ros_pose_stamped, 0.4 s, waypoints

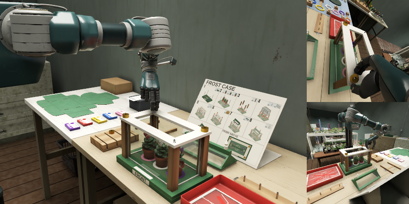R 534 -45 214, 0 0 -100, -58 -82 0, 32, tips 15 23 124, 24 70 125, 7 70 125, -10 41 65, -22 39 59. Base. Camera -140 -849 565, 61 73 -30, 77 -64 1
pose: {position: {x: 0.5337, y: -0.0450, z: 0.2136}, orientation: {x: 0.953, y: -0.302, z: 0.001, w: 0.000}}
gripper: {position: 0.0315}
thumb: {thumb_x: 0.0147, thumb_y: 0.0233, thumb_z: 0.1241}
index: {index_x: 0.0240, index_y: 0.0698, index_z: 0.1251}
middle: {middle_x: 0.0067, middle_y: 0.0697, middle_z: 0.1249}
ring: {ring_x: -0.0100, ring_y: 0.0406, ring_z: 0.0649}
little: {little_x: -0.0217, little_y: 0.0394, little_z: 0.0589}
base: {forward: 0.0000, left: 0.0000, turn_left: 0.000}

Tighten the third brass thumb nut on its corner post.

pose: {position: {x: 0.5345, y: -0.0454, z: 0.2146}, orientation: {x: 0.988, y: 0.153, z: 0.003, w: 0.003}}
thumb: {thumb_x: 0.0149, thumb_y: 0.0234, thumb_z: 0.1242}
index: {index_x: 0.0239, index_y: 0.0699, index_z: 0.1251}
middle: {middle_x: 0.0067, middle_y: 0.0698, middle_z: 0.1249}
ring: {ring_x: -0.0100, ring_y: 0.0407, ring_z: 0.0663}
little: {little_x: -0.0209, little_y: 0.0389, little_z: 0.0595}
base: {forward: 0.0001, left: 0.0000, turn_left: 0.000}
